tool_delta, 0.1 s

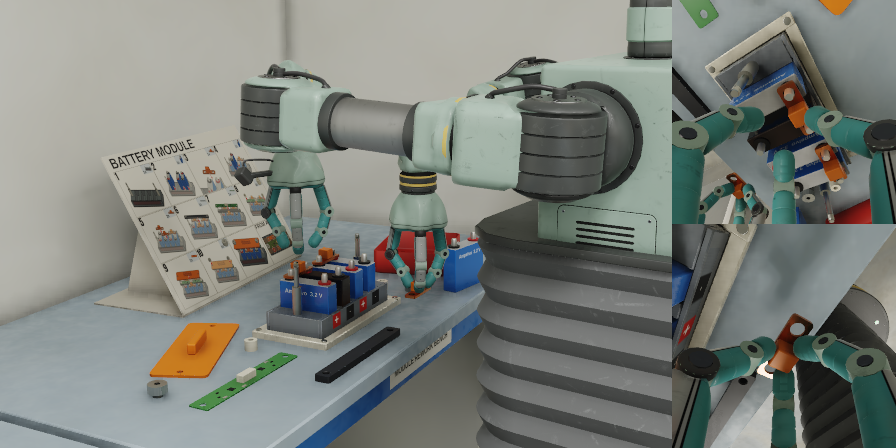R 123 464 1535, 0 100 0, 87 0 -49, 18, tips 0 -16 147, 15 8 147, -16 9 146. L -68 386 1509, 1 100 -1, -87 1 49, 36, tips 0 26 147, 22 -13 147, -22 -13 147. Base. Camera 1392, -1 23 97, 100 2 0

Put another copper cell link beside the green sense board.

R504506532500499501485t500503498i496498498m505497498 L486510522499499500501i500500500m500500500 B500500500
